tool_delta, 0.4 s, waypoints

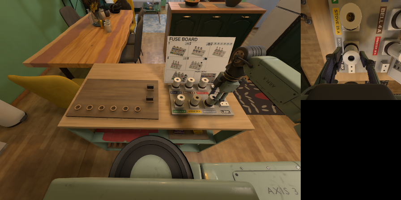R 347 444 343, 0 100 0, 4 0 100, 50. Base. Head 1 53. Camera 537, 0 80 60, 100 0 0

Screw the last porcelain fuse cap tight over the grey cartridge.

R499500500500500393500 B500500500 E503497
